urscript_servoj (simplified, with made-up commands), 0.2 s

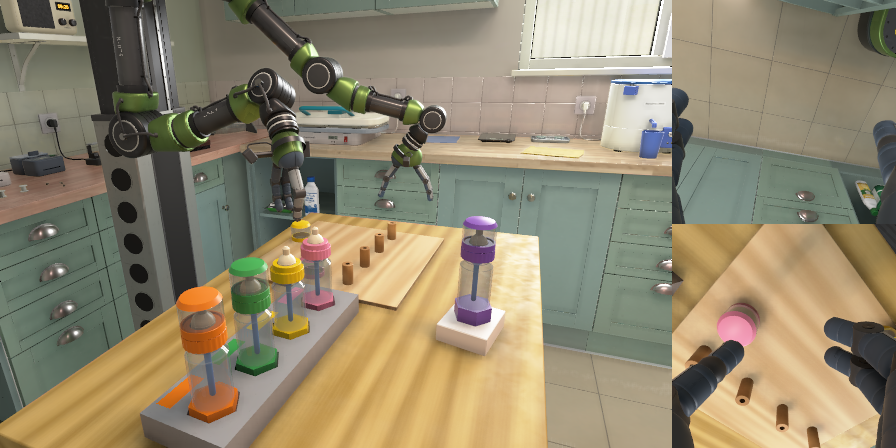R joints 2 -11 122 -29 -82 -136, 425 -283 995, 0 0 -100, -65 76 0, 57, tips 0 -38 145, 12 36 147, -12 37 146. L joints 0 39 36 0 -116 0, 601 221 896, 0 0 -100, -100 0 0, 126, tips 0 75 145, 12 -74 147, -12 -74 147. Torso joints 765. Base. Camera 748 -1087 1262, -26 91 -33, 96 26 -2
right: servoj([0.0290, -0.1978, 2.1344, -0.4987, -1.4376, -2.3721])
right: rq_move(139)
right: set_thumb([0.000, -0.038, 0.145])
right: set_index([0.012, 0.036, 0.147])
right: set_middle([-0.012, 0.037, 0.146])
left: servoj([-0.0003, 0.6883, 0.6311, -0.0007, -2.0186, 0.0005])
left: rq_move(0)
left: set_thumb([0.000, 0.075, 0.145])
left: set_index([0.012, -0.074, 0.147])
left: set_middle([-0.012, -0.074, 0.147])
set_torso([0.765])
set_base([0.000, 0.000, 0.0000])

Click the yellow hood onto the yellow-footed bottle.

right: servoj([-0.1802, -0.2604, 2.1254, -0.5260, -1.4021, -2.2895])
left: servoj([-0.0002, 0.6893, 0.6288, -0.0005, -2.0174, 0.0003])
set_base([0.000, 0.000, 0.0002])
